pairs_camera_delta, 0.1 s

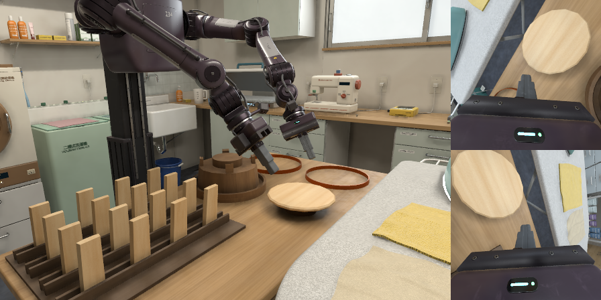R 117 46 781, 56 82 -10, 42 -39 -82, 0. L 262 16 964, 32 92 -25, -89 38 27, 0. Base. Camera 401, -3 -97 -26

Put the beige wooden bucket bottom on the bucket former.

R: position x=+17 y=+45 z=+9 rotation rx=-0.3 ry=-5.2 rz=-3.4 | L: position x=+14 y=+35 z=-4 rotation rx=+1.3 ry=+14.4 rz=-5.8 | base forward=+0 left=+0 turn_left=+0.0
